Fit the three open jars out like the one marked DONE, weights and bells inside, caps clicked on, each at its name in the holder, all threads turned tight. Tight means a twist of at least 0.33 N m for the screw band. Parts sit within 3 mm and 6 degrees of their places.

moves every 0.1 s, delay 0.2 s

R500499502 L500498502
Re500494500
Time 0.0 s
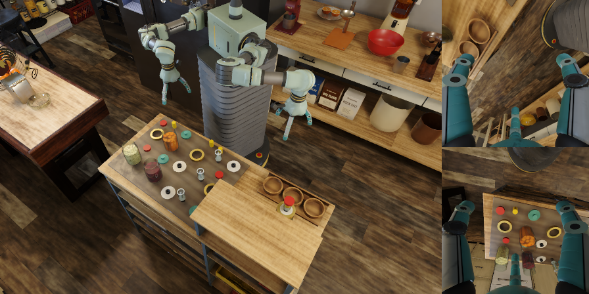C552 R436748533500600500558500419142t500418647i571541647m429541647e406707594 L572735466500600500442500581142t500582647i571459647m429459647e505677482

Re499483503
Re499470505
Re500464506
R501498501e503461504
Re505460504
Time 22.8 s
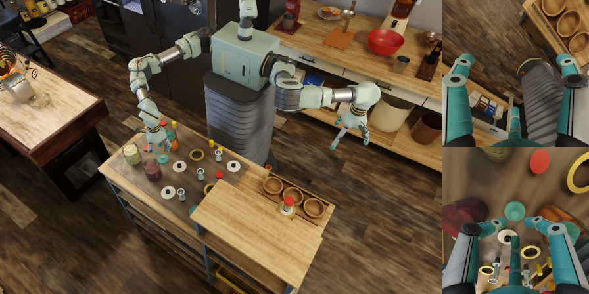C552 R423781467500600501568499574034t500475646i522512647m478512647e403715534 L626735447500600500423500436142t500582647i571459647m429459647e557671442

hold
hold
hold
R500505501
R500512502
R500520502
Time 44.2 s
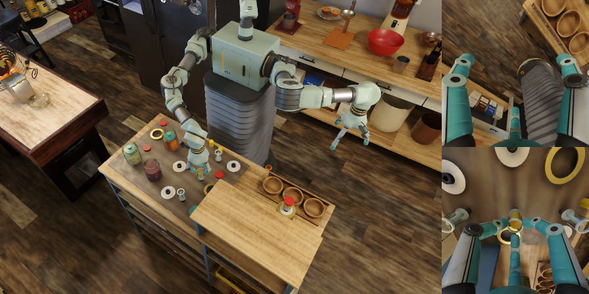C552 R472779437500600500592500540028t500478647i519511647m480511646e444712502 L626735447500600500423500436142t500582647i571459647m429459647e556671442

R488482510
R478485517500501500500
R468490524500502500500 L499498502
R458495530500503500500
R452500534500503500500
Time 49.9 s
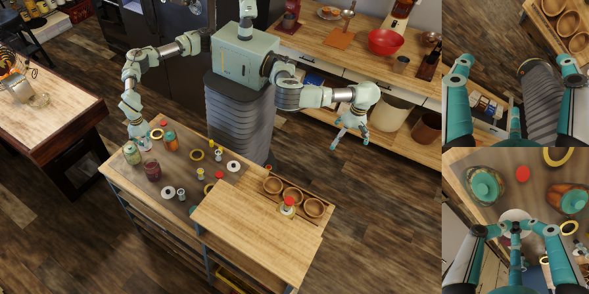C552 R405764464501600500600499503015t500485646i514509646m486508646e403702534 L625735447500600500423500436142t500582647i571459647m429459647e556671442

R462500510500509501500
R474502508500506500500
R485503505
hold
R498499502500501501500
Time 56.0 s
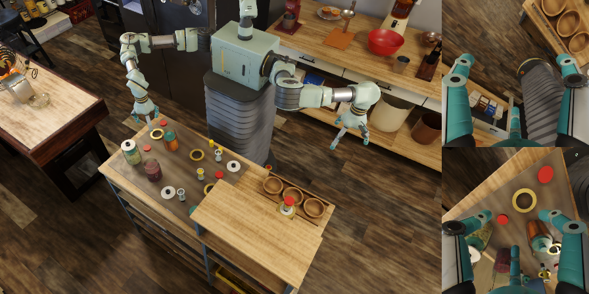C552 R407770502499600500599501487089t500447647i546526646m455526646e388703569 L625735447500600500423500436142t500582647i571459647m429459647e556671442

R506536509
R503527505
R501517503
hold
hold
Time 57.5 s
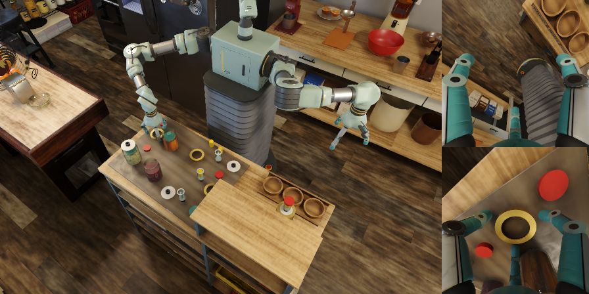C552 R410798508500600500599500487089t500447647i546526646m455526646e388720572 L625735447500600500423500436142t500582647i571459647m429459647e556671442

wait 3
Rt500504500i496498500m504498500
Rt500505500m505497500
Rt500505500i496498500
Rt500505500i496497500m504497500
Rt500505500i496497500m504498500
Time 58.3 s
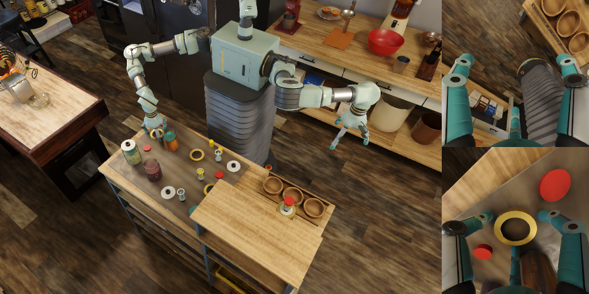C552 R410799508500600500599500487083t500450647i543525646m457525646e388721572 L625735447500600500423500436142t500582647i571459647m429459647e556671442

Rt500505500i496498500m504498500
Rt500505500i496498500m504498500
Rt500505500i496498500m504498500
Rt500505499i493496499m507496499
Rt500516496i478488494m521487494
Rt500527491i466480486m534480486
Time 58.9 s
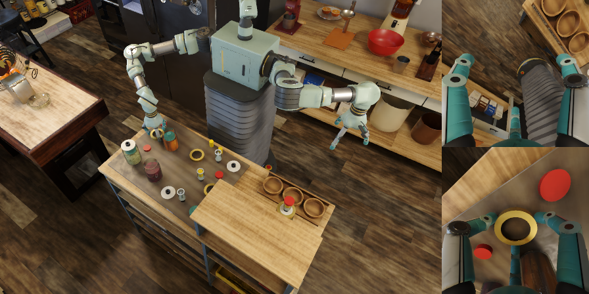C552 R410799508500600500599500487070t500458647i538522647m463522646e388721572 L625735447500600500423500436142t500582647i571459647m429459647e556671442

Rt500530490i463479483m537479483
R500498501
R500493501e500495497
R500486501e499490498
R500476500e498484500
R499467499
R497456495
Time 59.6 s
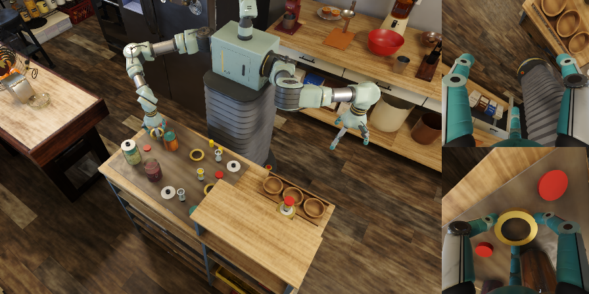C552 R410797508500600500599500487067t500459646i537521646m464521646e388719572 L625735447500600500423500436142t500582647i571459647m429459647e556671442

R495447491
R491442485
R487440479500501500500
R482444470
R477451463500502500500
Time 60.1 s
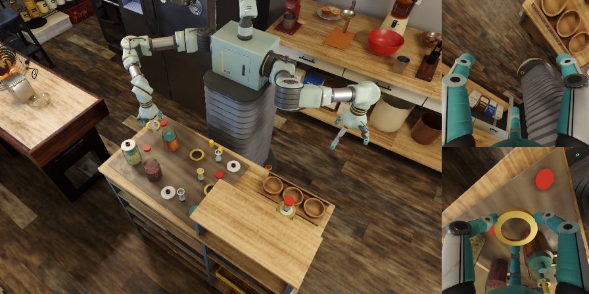C552 R408777504500600500599500487067t500459646i537521646m464521646e388709571 L625735447500600500423500436142t500582647i571459647m429459647e556671442

R473465456500502500500
R470478452500502500500
R469489450500502500500
R469495450500502500500
R471498455
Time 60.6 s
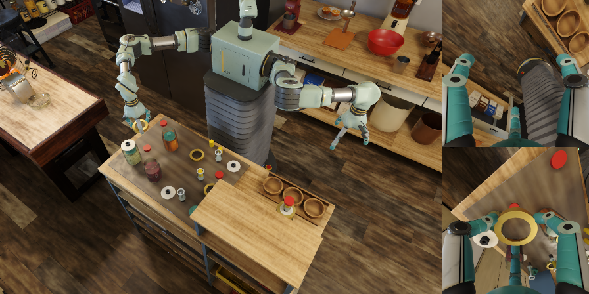C552 R398761487500600500599500484067t500460646i537521646m464521646e391699559 L625735447500600500423500436142t500582647i571459647m429459647e556671442

R475500462499502501500
R482503472
R488508483
R494512492
R497513498
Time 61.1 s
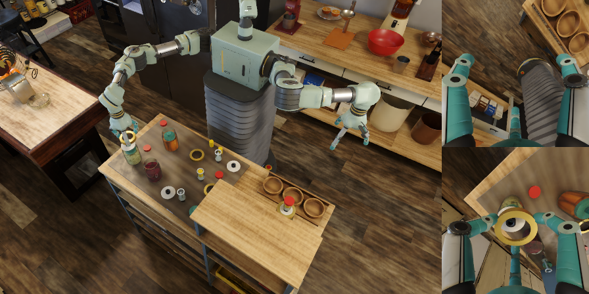C552 R387761469501600500598499482067t500460646i537521646m464521646e399701540 L625735447500600500423500436142t500582647i571459647m429459647e557671442

R499510501
hold
hold
hold
R501499502
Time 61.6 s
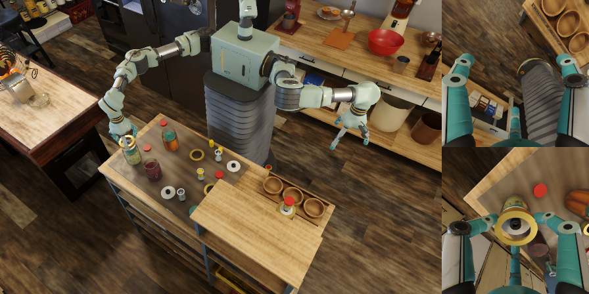C552 R386766468500600500598500482067t500460646i537521646m464521646e401705537 L625735447500600500423500436142t500582647i571459647m429459647e557671442

R500501502
R500504502
R499505502
R500506501
R500506501
R500506501
R500505502
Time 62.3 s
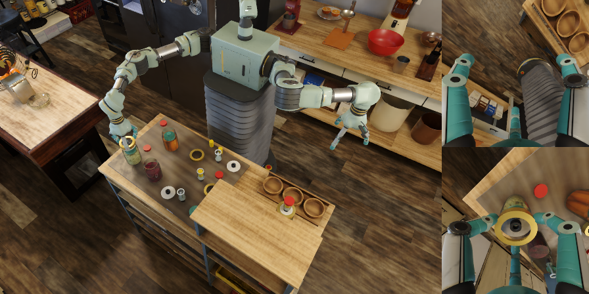C552 R386767468500600500598500482067t500460646i537521646m464521646e401706537 L625735447500600500423500436142t500582647i571459647m429459647e557671442

R500505502
R501505502
R501505502
R501503502
R500499502i463480483m537480483
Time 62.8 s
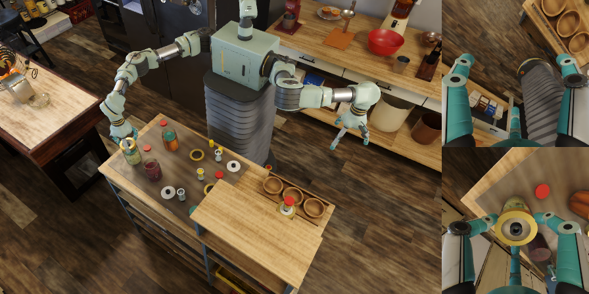C552 R386770468500600500598500482067t500460646i537521646m464521646e401708537 L625735447500600500423500436142t500582647i571459647m429459647e557671442

hold
hold
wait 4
R500500502500512500500
R500501502500529500500
R501501502500545500500
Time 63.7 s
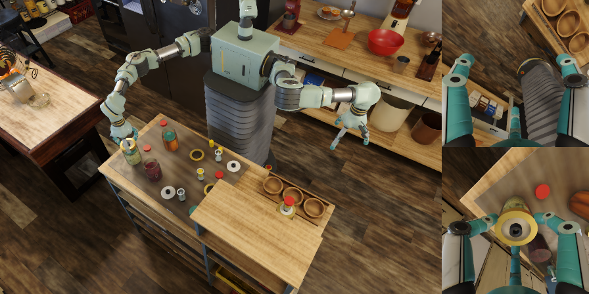C552 R386771468500600500598500482067t500460646i537521646m464521646e401708537 L626735447500600500423500436142t500582647i571459647m429459647e557671442

R501502502500554500500
R501502502500557500500
R501502502500557500500
R501502502500557500500
R501503502500557500500
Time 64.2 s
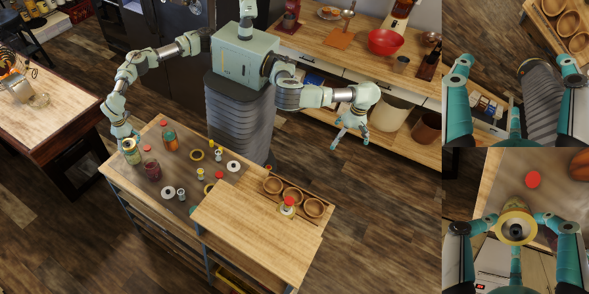C552 R386771468500600500573500431067t500460646i537521646m464522646e401706537 L626735447500600500423500436142t500582647i571459647m429459647e557671442

R501503502500558500500i462481483
R502503502500558500500
R502502502500558500500
R502502502500557500500
R502503502500557500500
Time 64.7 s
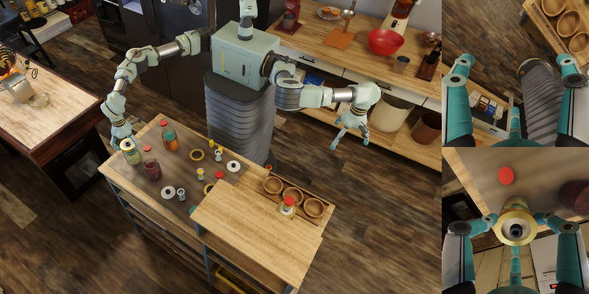C552 R386771468500600500499500400067t500460646i537521646m464522646e401703537 L626735447500600500423500436142t500582647i571459647m429459647e556671442

R502503501500557500500
R502503501500557500500
R501502501500557500500
R501502501499557500500
R501502501499558500500
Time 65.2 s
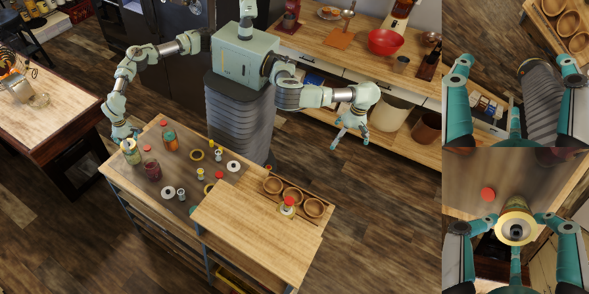C552 R386771468500600500427500432067t500460646i536522646m464522646e402699536 L626735447500600500423500436142t500582647i571459647m429459647e556671442

R501503501500558500500
R501502501500558499500
R501502501500557499500
R501502501500557500500
R501503501500557500500
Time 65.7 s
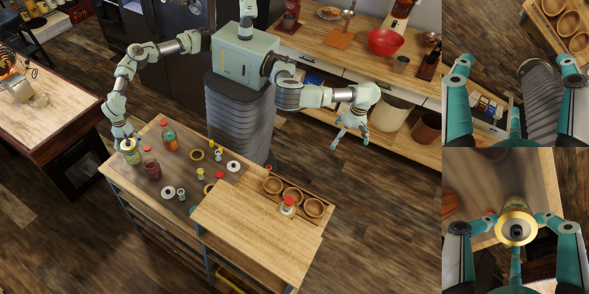C552 R386772468500600500400500508067t500460646i537522646m464522646e403696535 L626735447500600500423500436142t500582647i571459647m429459647e556671442

R501503501500546500500
R500502501500528500500
R500502501500512500500
hold
hold
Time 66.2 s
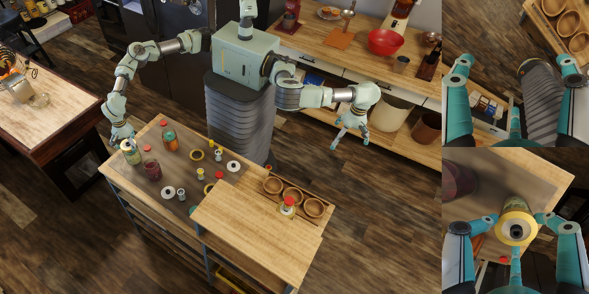C552 R386772468500600500429500570067t500460646i537522646m464522646e405693533 L626735447500600500423500436142t500582647i571459647m429459647e556671442

Rt500526491i464482484m536481484
Rt500513497i481491495m518490495
R501501502t500499500i500500501m500500501
R500500502t500498500i501500500m499501500
R500499502t500497500i502501500m498501500e499507501
R499498502t500497500i502501500m498501500e498510500
R499497503500497500500t500491500i507504500m493504500e497511501
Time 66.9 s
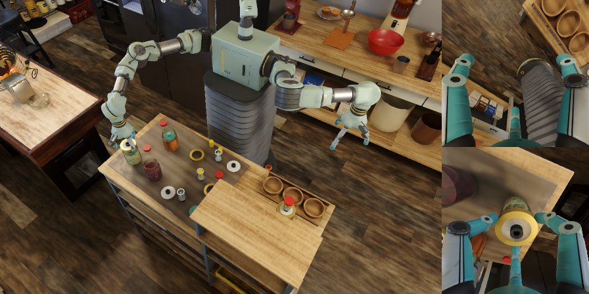C552 R387772468500600500431499573071t500458646i538523647m462523647e405693533 L626735447500600500423500436142t500582647i571459647m429459647e556671442

R499497503500479500500t500491500m492504500e497513501
R500497502499459500500t500493501m495503500
R500499502500443500500m498501500
R500499502500436500500i501500500
R500499501500435500500
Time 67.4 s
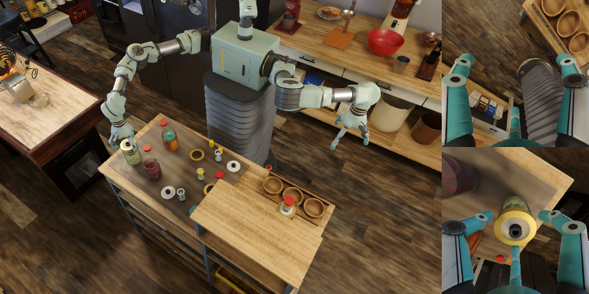C552 R386771468500600500419500558088t500448646i545527647m454527646e403696535 L626735447500600500423500436142t500582647i571459647m429459647e557671442

R500499502500434500500
R500499502500435500500
R500499502500434500500
R501499502500434500500
R501499502500434500500e501511497
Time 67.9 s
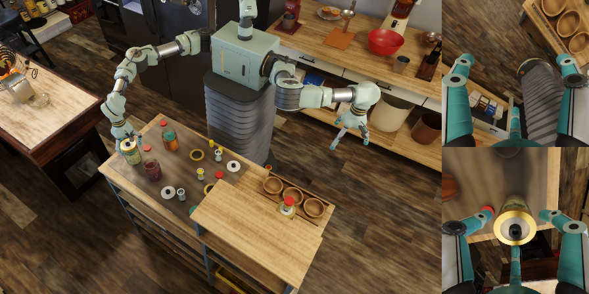C552 R386771468500600500405500470089t500447647i546526647m454527646e401702537 L625735447500600500423500436142t500582647i571459647m429459647e557671442

R501499502500435500500
R500498501500435500500
R500499501500435500500
R500499502500434500500
R501499502500434500500
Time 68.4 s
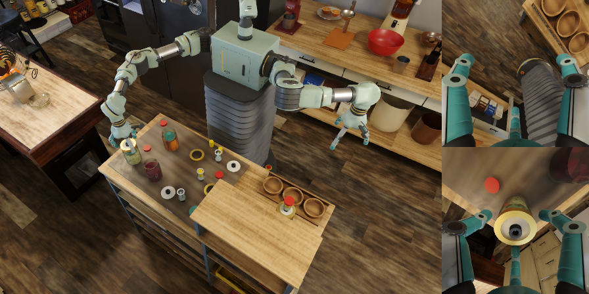C552 R386771468500600500469500405089t500447647i546526647m454527646e401707537 L625735447500600500423500436142t500582647i571459647m429459647e557671442

R500499502500434500500
R500499501500434500500
R500499501500435500500
R501499502500435500500e503507496
R501499502500434500500
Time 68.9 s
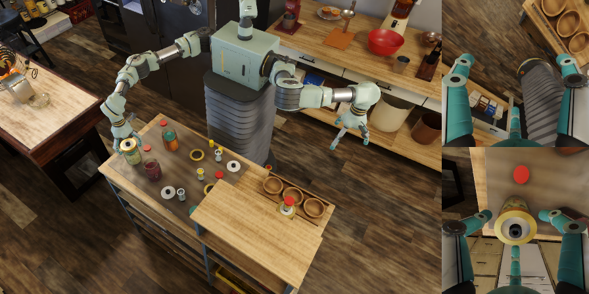C552 R386772468500600500559500420089t500447647i546526647m454527646e401712537 L625735447500600500423500436142t500582647i571459647m429459647e557671442

R501498502500434500500
R500498502499434500500
R501498501499435500500
R500499502499434500500
R500499501500434501500
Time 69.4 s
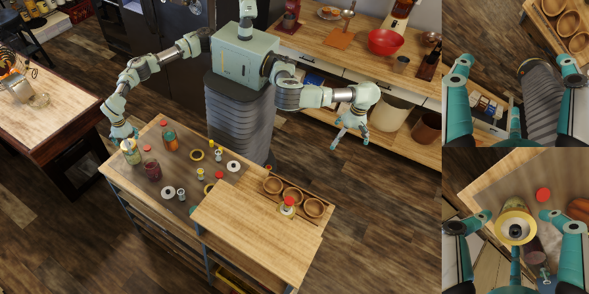C552 R386771468500600500600500501089t500447647i546526647m454527646e401715537 L626735447500600500423500436142t500582647i571459647m429459647e557671442

R500499502500438501500
R501499502500456501500
R501498502500476500500
hold
R500499502
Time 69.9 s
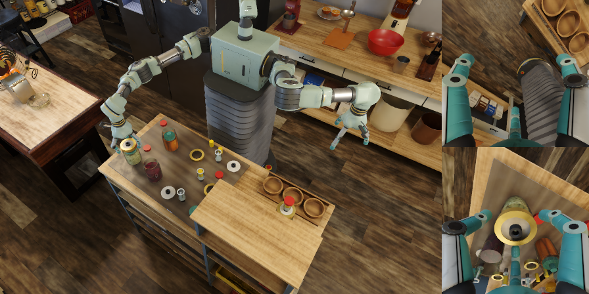C552 R386771468500600500562500579089t500447647i546526647m454527646e402719537 L625735447500600500423500436142t500582647i571459647m429459647e557671442

hold
hold
Rt500505500i496497500m504497500
hold
Ri496497500m504497500
Rt500505500i496498500m504497500
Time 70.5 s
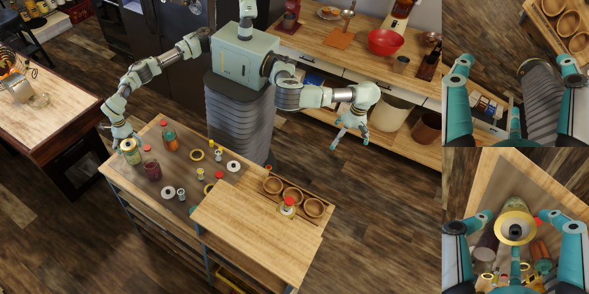C552 R386772468500600500556500583085t500450647i544525647m456526646e402719536 L625735447500600500423500436142t500582647i571459647m429459647e557671442

Rt500505500i495498500m504497500
Rt500505500i496498500m504498500
Rt500505500i496498500m504498500
Rt500500499i496497500m504498500
R500501502t500502500i499499500m501499500
R500504502t500513497i485491496m515491496
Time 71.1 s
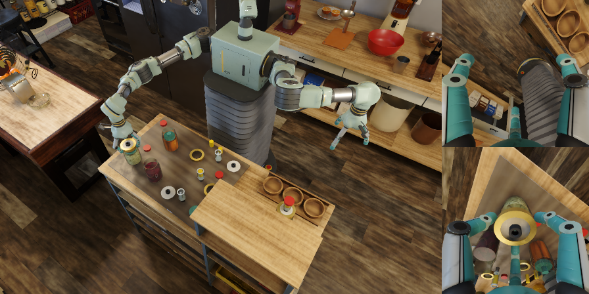C552 R386772468500600500556500583071t500456647i538522647m462522647e402719537 L625735447500600500423500436142t500582647i571459647m429459647e557671442

R500507502t500525493i471484490m529484490
R500508502t500532489i463478483m537479483
R500509502
R500510502t500530490
R500511502
R500512502
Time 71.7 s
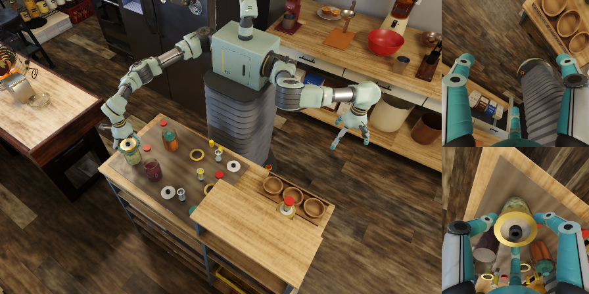C552 R386772468500600500556500583067t500459646i536521646m464521645e402720536 L626735447500600500423500436142t500582647i571459647m429459647e556671442

hold
R500513502
R500513502500510499500
R500513502500527499500
R500512503501543499500
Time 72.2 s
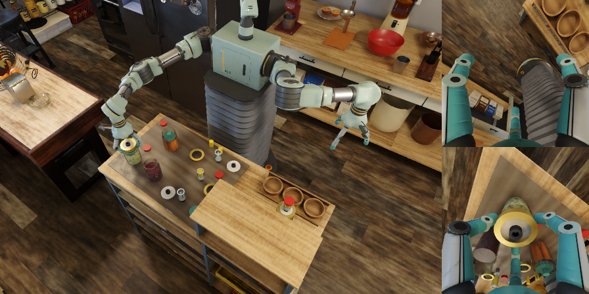C552 R386773468499600500556501583067t500459646i536522646m464521645e403720536 L626735447500600500423500436142t500582647i571459647m429459647e556671442

R500513503501553499500
R500513502501556499500
R501512502500557499500
R501512502500557499500
R501512502500557499500
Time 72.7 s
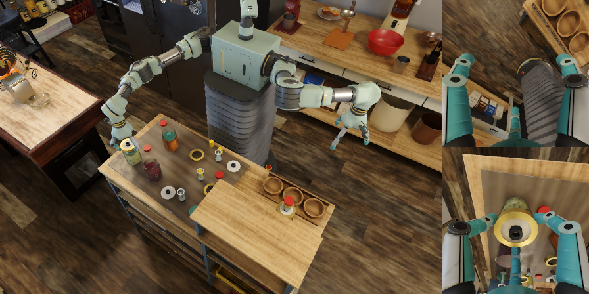C552 R386773468499600500591501542067t500459646i537521645m465522645e402719536 L626735447500600500423500436142t500582647i571459647m429459647e556671442

R501512502500557499500
R501512502500557499500
R501512502500557499500
R500513502500557499500
R500512502500557499500
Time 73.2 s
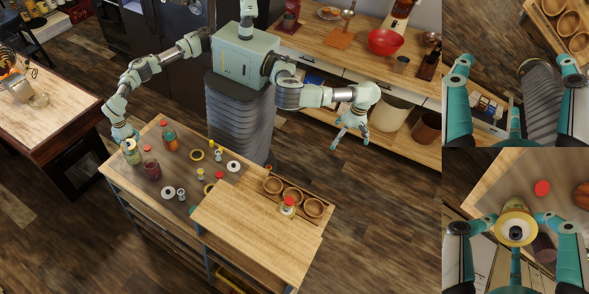C552 R386773468499600500593501463067t500459646i537521645m465521645e402716536 L626735447500600500423500436142t500582647i571459647m429459647e556671442

R500512502500557499500
R500512502500555500500
R500512502500548500500
R500512502500539500500
R500512502500531499500
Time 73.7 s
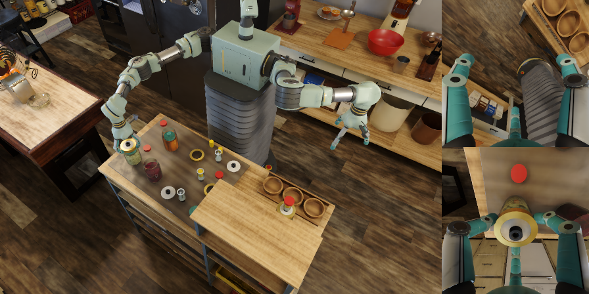C552 R386773468500600500538500407067t500459646i537521645m465521645e402714536 L626735447500600500423500436142t500582647i571459647m429459647e556671442

R500512502500526500500
R500513502500523500500
R500513502500521500500
R500512502500519500500
R500512502500518500500
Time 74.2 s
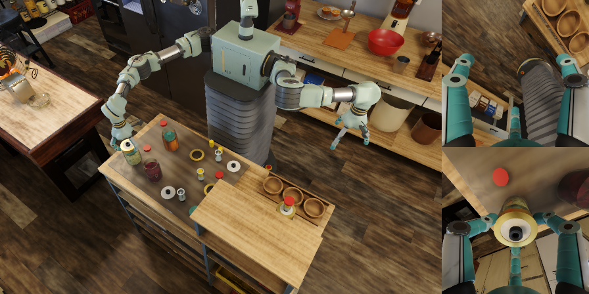C552 R386773468500600500492500400067t500459646i537521646m465521645e402712536 L626735447500600500423500436142t500582647i571459647m429459647e556671442

R500512502500517500500
R500513502500516500500
R500513502500513500500
R499500501500498500500
hold
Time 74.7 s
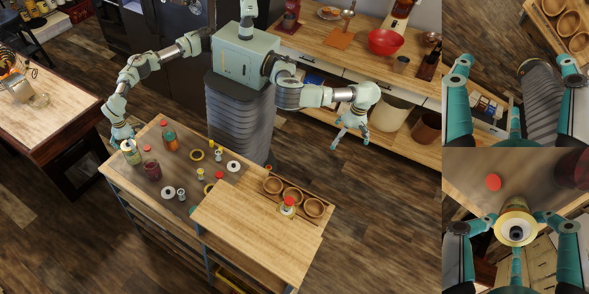C552 R386773468500600500468500405067t500459646i539519645m467523645e401711537 L626735447500600500423500436142t500582647i571459647m429459647e556671442

hold
hold
Ri462480484m533480485
Rt500523493i471484490m526484490
R500500501t500508498i490494498m509494498
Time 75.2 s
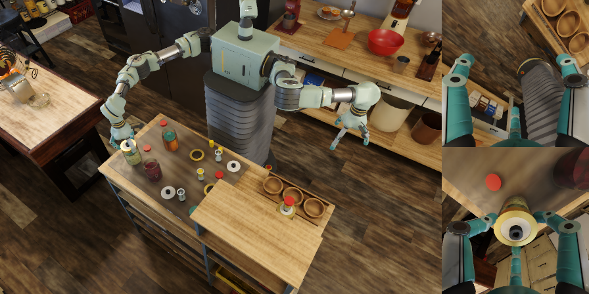C552 R386773467501600500470500405067t500458646i538520646m466522645e401711537 L625735447500600500423500436142t500582647i571459647m429459647e556671442

R500499501t500499500i501500500m499500500
Rt500498500i501501500m498501500
R500498502t500497500i502502500m498501500
Rt500497500i503502500m497502500
R500497502t500492501i506505501m492504501
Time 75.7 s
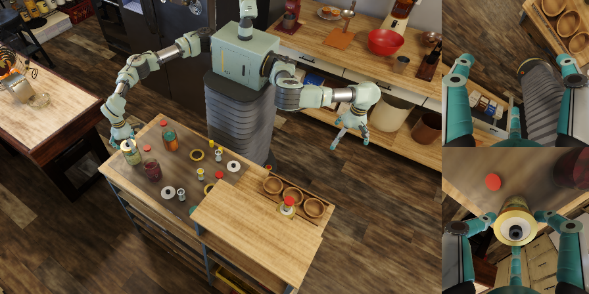C552 R386773467500600500470500405072t500455646i541520646m464523645e401711537 L625735447500600500423500436142t500582647i571459647m429459647e556671442

R501493502t500494501m492503501
R501487502i502503501
R501480502t500499500
R500478502i499501500m498500500
R500482501
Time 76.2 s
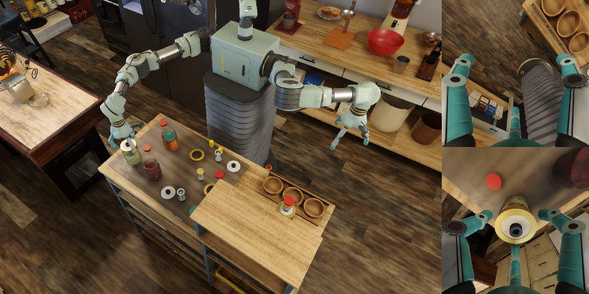C552 R386771468500600500470500405087t500448647i546525647m456526646e401710537 L625735447500600500423500436142t500582647i571459647m429459647e557671442

hold
hold
hold
hold
R502495504500502500500t500508500i493496500m508496501
R505492507500503500500t500512500i490494500m511494501
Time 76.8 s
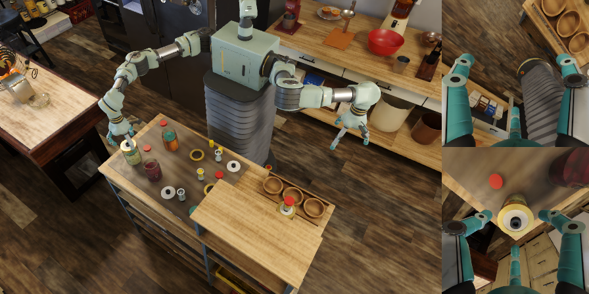C552 R386766467500600500470500405088t500448647i545526647m455526646e401707537 L625735447500600500423500436142t500582647i571459647m429459647e557671442

R508490512500506500500t500512500i490494500m511494500
R511492516500509500500t500512500i490494500m510494500
R515494520500513500500t500505499i494497499m506497499
R518496523500516500500t500514496i482490494m517490494
R520501525500517499500t500503499i497498499m503498499
